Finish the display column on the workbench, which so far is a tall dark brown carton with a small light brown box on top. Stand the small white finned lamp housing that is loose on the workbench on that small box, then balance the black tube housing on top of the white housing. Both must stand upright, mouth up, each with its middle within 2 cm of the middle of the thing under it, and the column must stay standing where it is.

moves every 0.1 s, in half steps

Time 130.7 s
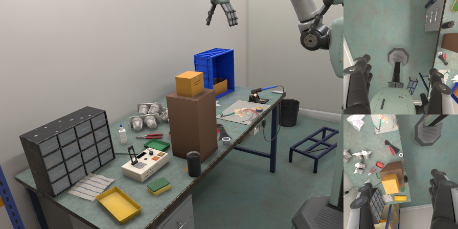C524 R554548625500600501572501431126t500425645i523574647m500574647r477574647e633498626 L633552510500600500428500569127t500576645i523426647m500426647r477426647e711501534

R504498500 L504498500
R504502500 L504502500
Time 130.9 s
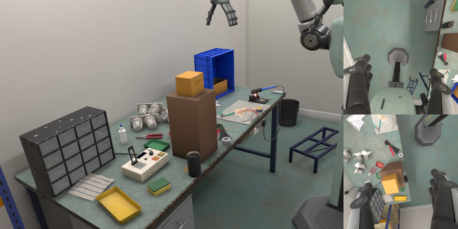C524 R554548625500600501572500431126t500425645i523574647m500574647r477574647e633498627 L633552510501600500428500569127t500576645i523426647m500426647r477426647e711501534

R504510500e496516500 L504512500e496516500
R504522500e496530502 L504526500e496530500
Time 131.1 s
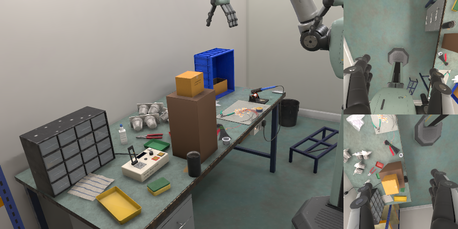C524 R554550625500600501572500431126t500425645i523574647m500574647r477574647e633499626 L633554510501600500428500569127t500576645i523426647m500426647r477426647e711502534

R504536500e496540502 L504536500e496542500
R504546500e495544494 L504544500e496544495
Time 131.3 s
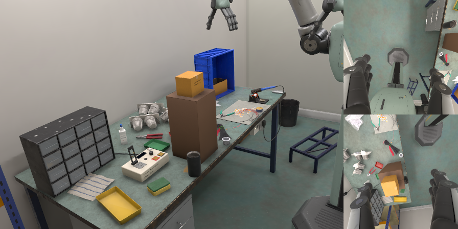C524 R554555625500600501572500431126t500425645i523574647m500574647r477574647e633503626 L633558510501600500428500569127t500576645i523426647m500426647r477426647e711506534

R504550498e494544487 L504552500e496544491
R504544500e495544494 L504548500e496544495
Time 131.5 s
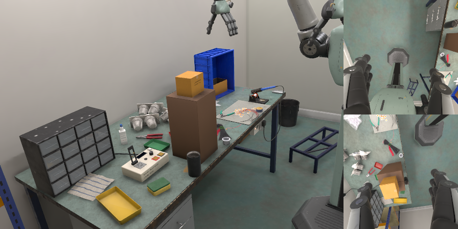C524 R554561625500600501572500431126t500425645i523574647m500574647r477574647e633507625 L633564510501600500428500569127t500576645i523426647m500426647r477426647e711510533

R504538500e494544501 L504540500e496544500
R504538500e494542501 L505538502e496542502
